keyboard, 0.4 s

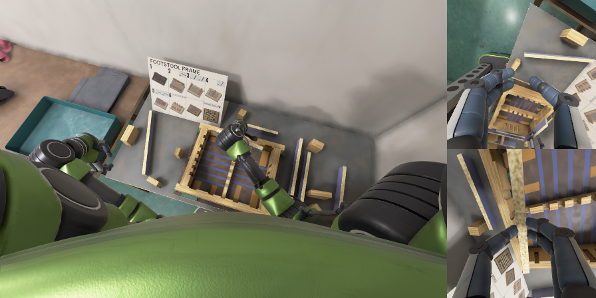R 75 825 370, 11 99 12, -42 16 -90, 10, tips 0 -13 145, 12 14 146, -12 14 147. L -418 665 215, 0 100 0, -3 0 100, 24, tips 0 21 146, 12 -20 146, -12 -20 146. Base. Head 0 69. Camera 1778, 0 93 36, 100 0 0

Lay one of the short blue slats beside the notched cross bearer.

R> a40 f24 w9 i1 q5 x10 thumb 0 -1 1 middle 0 -1 -1
